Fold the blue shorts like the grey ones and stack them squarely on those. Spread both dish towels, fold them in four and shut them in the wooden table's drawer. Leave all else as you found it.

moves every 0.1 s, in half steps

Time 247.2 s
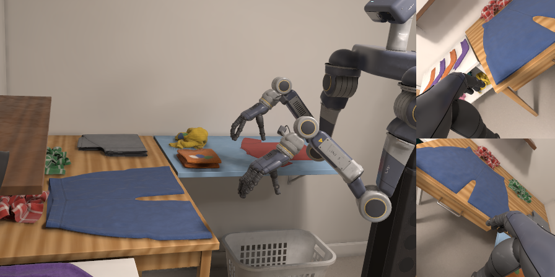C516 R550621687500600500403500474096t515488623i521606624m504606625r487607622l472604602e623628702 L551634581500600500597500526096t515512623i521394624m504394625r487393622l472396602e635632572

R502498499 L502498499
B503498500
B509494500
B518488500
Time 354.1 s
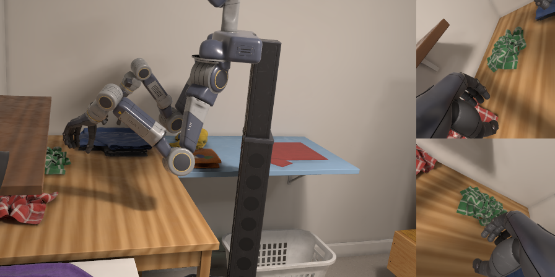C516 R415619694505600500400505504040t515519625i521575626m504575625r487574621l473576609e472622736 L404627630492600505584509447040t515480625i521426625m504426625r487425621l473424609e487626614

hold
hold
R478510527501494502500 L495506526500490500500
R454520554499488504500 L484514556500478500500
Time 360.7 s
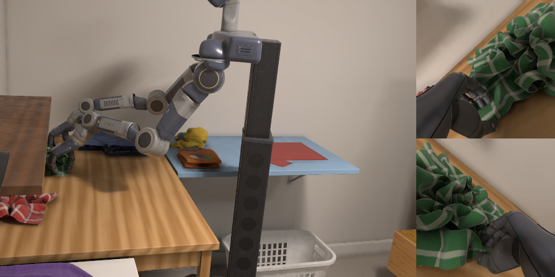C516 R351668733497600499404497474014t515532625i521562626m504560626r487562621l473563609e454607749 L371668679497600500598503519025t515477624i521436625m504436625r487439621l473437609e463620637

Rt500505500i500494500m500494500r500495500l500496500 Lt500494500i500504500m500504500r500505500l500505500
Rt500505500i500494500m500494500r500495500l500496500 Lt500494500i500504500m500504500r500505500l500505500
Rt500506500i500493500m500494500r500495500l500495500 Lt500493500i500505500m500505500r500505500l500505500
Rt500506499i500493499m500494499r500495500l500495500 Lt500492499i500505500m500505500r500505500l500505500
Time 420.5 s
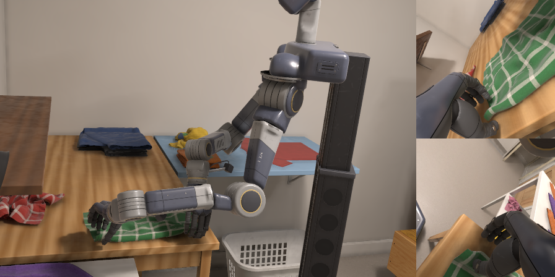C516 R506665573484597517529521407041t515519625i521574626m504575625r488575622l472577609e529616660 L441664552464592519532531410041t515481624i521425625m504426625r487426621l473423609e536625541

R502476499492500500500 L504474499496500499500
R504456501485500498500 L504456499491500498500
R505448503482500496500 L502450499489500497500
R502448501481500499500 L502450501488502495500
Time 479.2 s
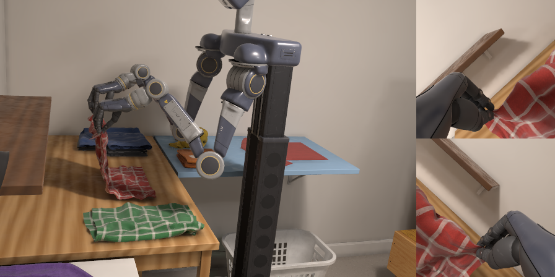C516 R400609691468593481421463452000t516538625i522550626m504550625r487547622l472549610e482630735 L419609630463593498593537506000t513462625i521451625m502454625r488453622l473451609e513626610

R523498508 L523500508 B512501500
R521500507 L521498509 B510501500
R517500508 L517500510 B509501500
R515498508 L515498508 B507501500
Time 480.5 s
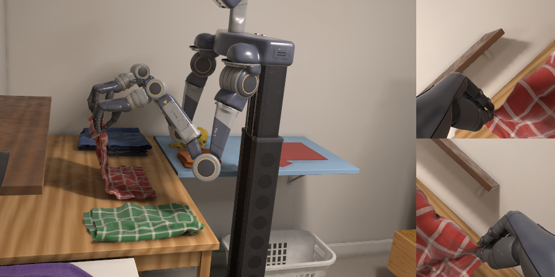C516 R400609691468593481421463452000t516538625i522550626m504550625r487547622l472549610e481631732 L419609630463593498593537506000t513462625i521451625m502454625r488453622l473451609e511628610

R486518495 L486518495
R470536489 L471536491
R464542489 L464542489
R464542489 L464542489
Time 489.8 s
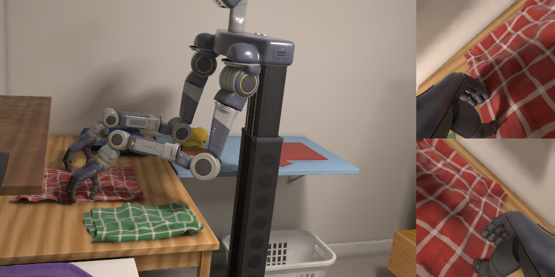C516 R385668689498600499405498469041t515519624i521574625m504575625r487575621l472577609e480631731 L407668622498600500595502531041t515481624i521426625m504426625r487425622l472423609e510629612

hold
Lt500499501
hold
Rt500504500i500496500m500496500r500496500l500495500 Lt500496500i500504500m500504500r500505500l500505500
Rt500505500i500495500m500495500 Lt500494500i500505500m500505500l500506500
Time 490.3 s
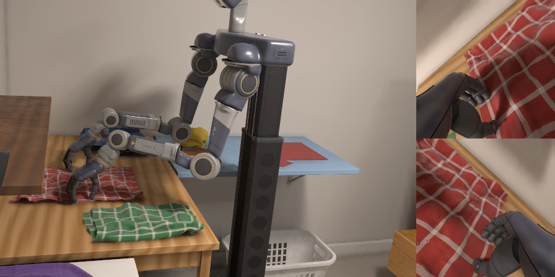C516 R385668689498600499405498469038t515520624i521572625m504573625r487573621l472574609e480631731 L408668622499600500595501531038t515480625i521428625m504428625r487428622l472426609e509629612

Ri500495500m500495500r500496500l500495500 Li500505500m500505500r500506500l500506500
R502504499t500504500i500495500m500495500r500496500l500495500 Lt500495500i500505500m500505500r500506500l500505500
Rt500504500i500495500m500495500r500496500l500495500 Lt500494500i500505500m500505500r500506500l500505500
Rt500504500i500495500m500495500r500496500l500495500 Li500505500m500505500r500506500l500505500
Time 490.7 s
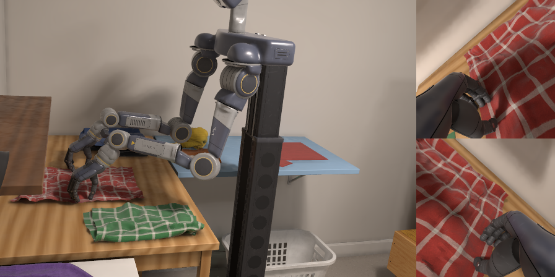C516 R385668689498600499405498469029t515523624i521566625m504567625r487567621l472568609e480631731 L408668622499600500595501531027t515476625i521434625m504434625r487435622l472432609e509629612

Rt500505500i500495500m500495500r500496500l500495500 Lt500494500i500505500m500505500r500506500l501505500
Rt500505500i500495500m500495500r500496500l500495500 Lt500493500i500505500m500505500r500506500l501505500
Rt500505500i500495500m500495500r500496500l500495500 Lt500493499i500505500m500505500r500506500l500505500
Rt500506500i500495500m500495500r500496500l500495500 Lt500493499i500505500m500505500r500506500l500504500
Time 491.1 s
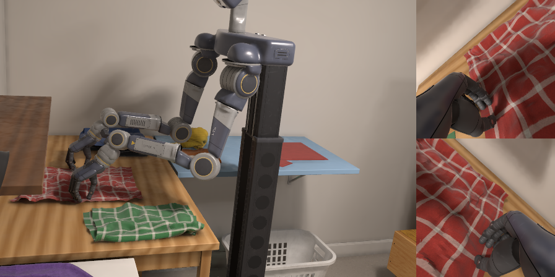C516 R385668689498600499405498469019t515526625i521560625m504560625r487563621l472562609e480631731 L408668622499600500595501531015t515471625i521440626m504440625r487443622l472439609e509629612

Rt500506500i500495500m500495500r500496500l500495500 Lt500493500i500505500m500505500r500506500l500505500
Rt500506500i500495500m500495500r500496500l500495500 Li500506500m500505500r500506500l500505500
Rt500507500i500495500m500495500r500496500l501495500 Lt500494500i500506500m500505500r500506499l500505500
Rt500507500i500494500m500495500r500496500l501495500 Lt501492500i500506500m500505500r500506499l500505500
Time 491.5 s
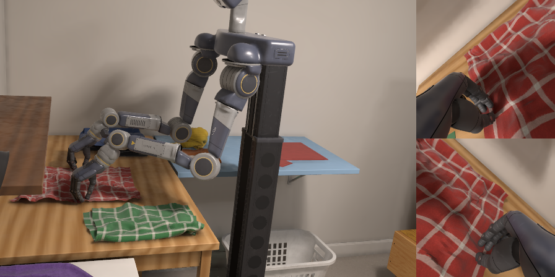C516 R385668689498600499405498469008t515532625i521554626m504555626r487558621l472555609e480631731 L407668622498600500595502531006t514467625i521446626m504446626r487450622l472445609e509629612

Rt500508500i500494500m500494500r500495500l500495500 Lt501491499i500507499m500506499l500505500
Rt501508499i500493498m500494499r500495500l500495500 Lt501496499i500507498m500507499l500505500
Rt501504499m500493499r500495500l500496500 Lt501489497m500503499l500504500
Rt502518494i499492497m501494497r500493500 Lt502476491i499511495m501505497
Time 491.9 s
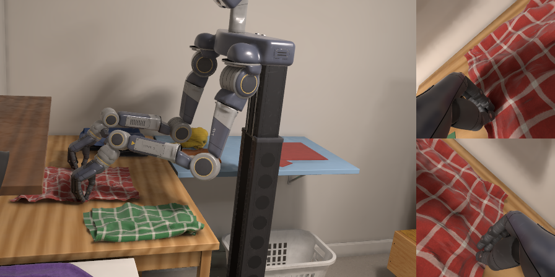C516 R385668688498600499405498469001t515534626i521548625m503551626r487551622l472550609e480631731 L407668622498600500595502531000t515462625i521452625m504451625r487453621l472450609e509629612

Rt503531488i498487494m501492495 Lt504466484i498515493m501507495
Rt505537482i498484492m501491494 Lt505466483i498517492m501507496
hold
Rt506530484i501481491
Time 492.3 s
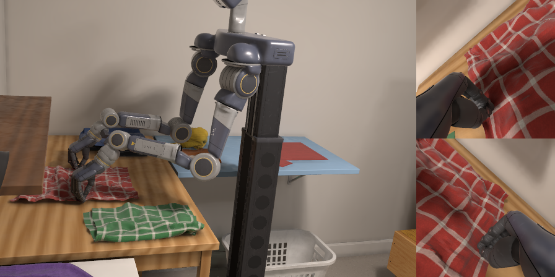C516 R385669689498600499405498469000t513544623i521549625m503547624r487547621l472549609e480631731 L407669622498600500595502531000t513455623i521451625m505451625r487453621l472451609e510629612

Rm502494497 Lm500508496
Ri498481491 Lt506471484i498519491
hold
Rm501493496
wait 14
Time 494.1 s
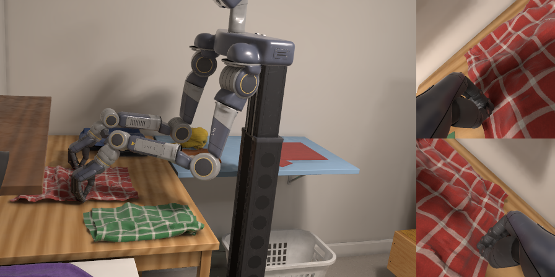C516 R385669689498600499405498469000t513544623i521549625m504548624r487547621l472549609e480631731 L407669622498600500595502531000t513454623i521451625m505451625r487453621l472451609e510629612

R502494501 L502494501
R502486501 L502486501e495498491
R502480499 L502480499e495496489
R502478499 L502478499
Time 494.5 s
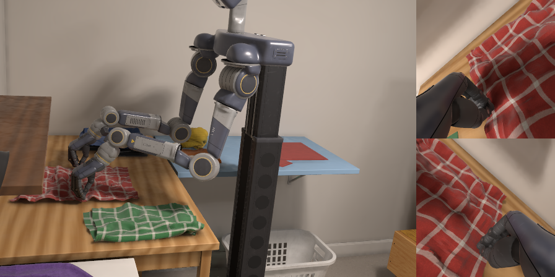C516 R385666689498600499405498469000t513544623i521549625m504548624r487547621l472549609e480631731 L407666622498600500595502531000t513454623i521451625m505451625r487453621l472451609e509628611

R502478499 L502480501
R502478501t505525488i498485493m501495497r500504500l500504500 L502478501
R502472501499500502500t503517492i499490495m500497498 L502472499499500502500t504485494i499509496m500504498r500496500l500496500
R502466501499500504500t502508496i500495498m500500499 L502466499497500505500
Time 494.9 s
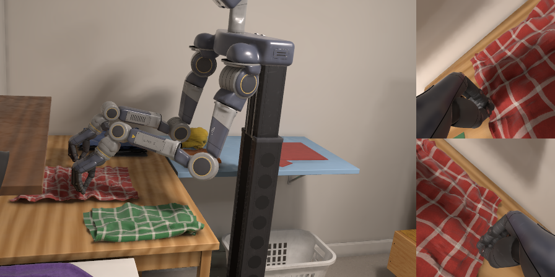C516 R385660689497600499405497469000t514544623i522550625m504549624r487550621l472552609e479631731 L407660622497600499595503531000t513455623i521450626m504451625r487452621l472449609e508628611

R502462499500500506500t501499500i500500499m499502501 L504462501498500507500t504486494i499508496
R502462499498500507500t500498500i499500500 L504462501500500506500t502489495i499507497m500502498
R504462501497500505500m500501501 L502462501499500504500t502494497i499505498m499501499
R504464501499500504500i500499500 L502464499497500505500t501500499i500502499m499500500
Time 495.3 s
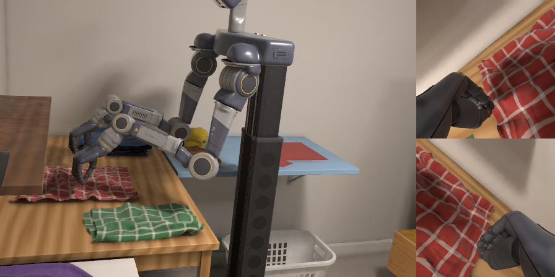C516 R385652689493600498405492469000t514541623i522551626m503550625r487551621l472553609e479631731 L408652622493600498595508531000t514455623i522449626m503450625r487450621l472447609e508628611

R502478499 L502478501t501501500i500501500m499500501
R502492499m500499500
hold
Rt501502499i499498499
L502498499m501500499
Rm501499499
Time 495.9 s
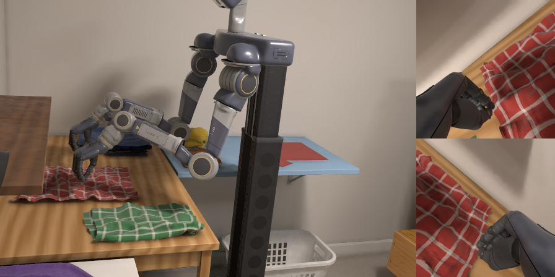C516 R385650689492600498405492469000t514541623i522550625m503550625r487551621l472553609e479631730 L408650622492600497595509531000t514457623i522449626m503450625r487450621l472447609e508628611

Rt501502500
R500500500 L500498500
Lm500501500
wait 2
R500504500t501499500i500501501m500503501r500503501l499503501 L500504500t500502500i500497501m500498501r500496501l500497501
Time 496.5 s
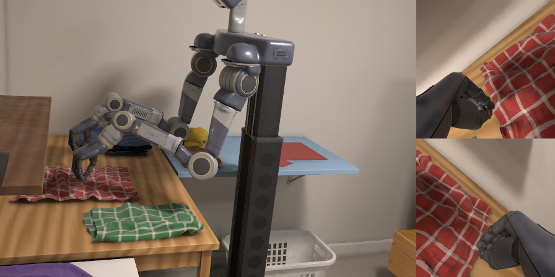C516 R385650689492600498405492469000t514541623i522550625m504550625r487551621l472553609e478631730 L407650622492600497595509531000t514457623i522449626m504450625r487450621l472447609e508628610

R498508501499500498500t500486502i500512502m499515502r500513502l498515502 L498508499501500498500t500516502i501483503m499485502r500487502l498486502
R498510501t501472502i500525502m500526502r500524501l499526502 L498510499t500529501i500471501m499475501r499476501l499477502
R498510499501500498500t501470501i499532499m500527500r500527500l501528499 L497510497501500498500t500532500i500471499m501474500r500474500l501474500
R498510499501500498500t501480499i499522498m500517498r501518499 L498512499501500498500t501522499i499480497m501484499r501482499
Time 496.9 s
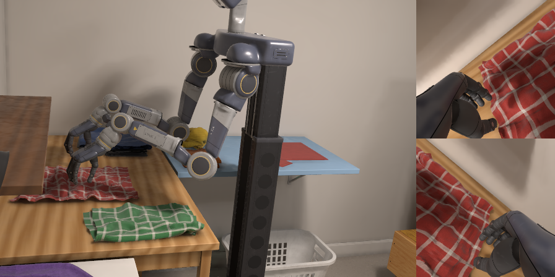C516 R384653688494600498405493469041t515518626i522573627m504573627r487573623l471578612e478631730 L407653622494600498595506531041t514482625i522424628m503427627r486427623l471425612e507627610

R498510499501500498500i499512498m500512498r500510499l502510498 L496510499501500498500m501488499r501489499l501488498
R498512501501500496500r500507499 L498510499501500498500t501503500r500493499l501493498
R498510499 L498510499501500498500
R498510499501500498500 L498510499i499500499r500498500
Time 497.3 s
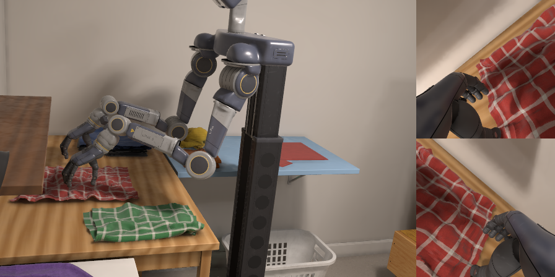C516 R383655688496600499405496469062t515509624i521585625m504585625r487585622l473588610e476630730 L406655621496600499595504531062t515492624i522414626m504415626r487415622l473412609e506627610

R498510499501500498500 L498510499499500496500
R498510501501500498500 L496510499501500496500
R498510501501500498500 L496510499
R498510499501500498500 L498510501501500498500
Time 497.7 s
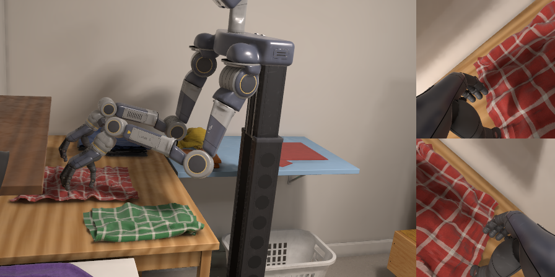C516 R382658688498600500405499469062t515509624i521585625m504585625r487586622l473588610e475630730 L404658621498600500595502531062t515492624i521415625m504415626r487414622l473412609e504626609

R499510498 L498512501
R500512500499500498500 L499512498
R502514501 L502514499500500500500
R502514501 L502516499
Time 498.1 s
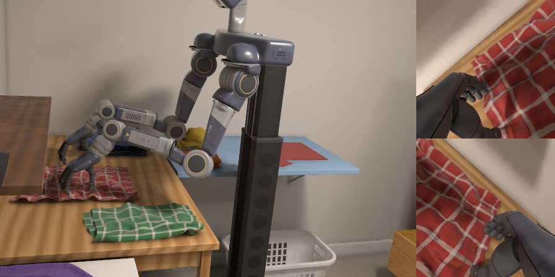C516 R382661688500600500405500469062t515509624i521585625m504585625r487586622l473588610e474629730 L404660621499600500595500531062t515492624i521415625m504415626r487414622l473412609e504626610

R502516501 L502516501
R502516501 L502514501
R502516501 L502514501
R500514500 L502514499
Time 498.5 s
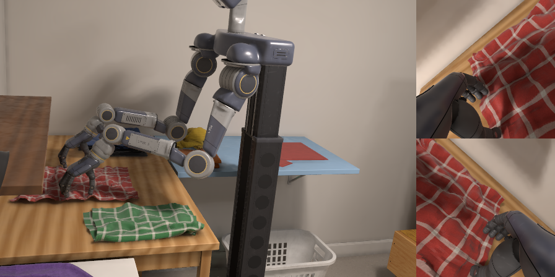C516 R382665688500600500405500469062t515509624i521585625m504585625r487586622l473588610e476630730 L404664621500600500595500531062t515492624i521414625m504415626r487414622l473412609e505627610

R500514500 L502514499
R502510499 L502512499
R502508499 L502508499
R502506499 L502506499
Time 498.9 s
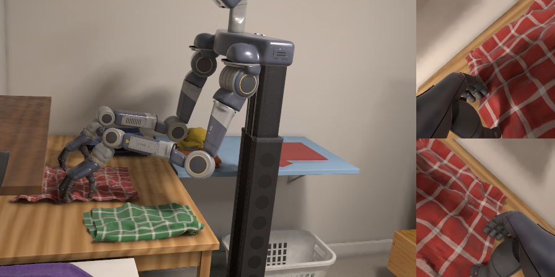C516 R382668688500600500405500469062t515509624i521585625m504585625r487586622l473588610e476630730 L404667621500600500595500531062t515492624i521414625m504415626r487414622l473412609e505627611

R502506501 L502506501
R502506501 L502508501
R502506501 L502506499
R502506501 L502506499m500499500
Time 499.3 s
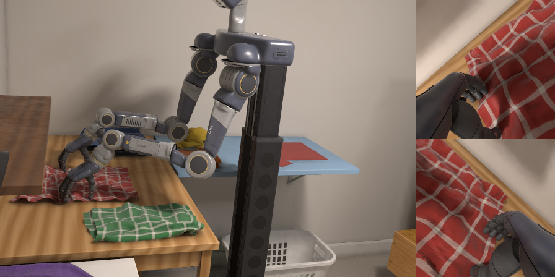C516 R382669688499600500405499469062t515508624i521585625m504585625r487586622l473588610e476630730 L404668621499600500595501531062t515492624i521415625m504415625r487414622l473412609e506627611

Rm500500501
hold
Lt500499500
Rt500505500i500496500m500496500r500496500l500497500 Lt500495500i500505500m500504500r500504500l500505500
Rt500513500i500488500m500488500r500488500l500490500 Lt500487500i500513500m500512500r500512500l500513500
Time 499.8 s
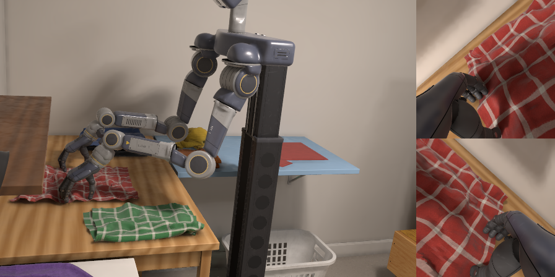C516 R382669688499600500405499469061t515508624i521585625m504585625r487586622l473587610e476630730 L404669621499600500595501531061t515492624i521415625m504416625r487415622l473413609e506627611

Rr500488500l500490499 Lt500487500r500512500l500513500
Rt500512500i500489500m500488500r500488500l500491499 Lt500488500i500511500m500511500r500511500l500506500
Rt500509500m500495500r500495500l500497500 Lt501491500i500504500m500505500l500505500
Rt500503500m500496500r500496500l500496500 Lt501497500i500504500m500503500
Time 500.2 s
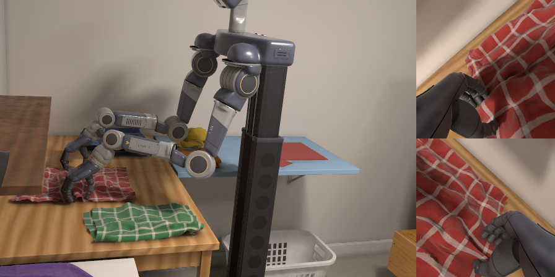C516 R382668688500600500405500469037t515519624i521571626m504571625r487571622l473575609e476630730 L404668621499600500595501531036t514480624i521429625m504429625r487429622l473425609e505627611

Rt500503500 Lt501497500i500502500
Rt500501500m500501500r500497500l500495500 Lt501495499i500502500r500504500l500505500
Rt501512497i500493498m500497499r500494500l500493500 Lt502482496i500508498m500504499r500505500
Rt502524494i500487497m500494498 Lt503472492i500514496m500508498l500504500
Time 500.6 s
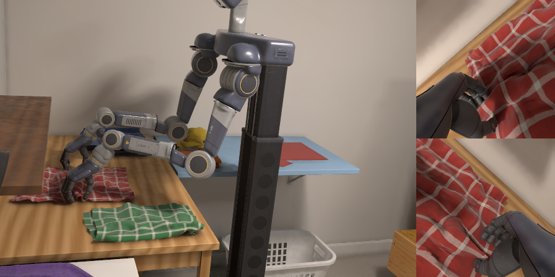C516 R382668688500600500405500469033t515522624i521569625m504570625r487568622l473570609e476630730 L404669621499600500595501531027t515473623i521432625m504431625r487433622l473431609e505627611

Rt502525493i500487496m500493498 Lt502479494i500512497r500503500l500503500
Rt501514496i500492498r500497500l500497500 Lt500494499i500506500m500504500r500504500l500504500
Rt500501501i500498500m500498501r500496500l500496500 Lt499505503i500500501r500505500l500505500
Rt499494503i500500502r500496500l500496500 Lt499507503m500501501r500505500l500505500
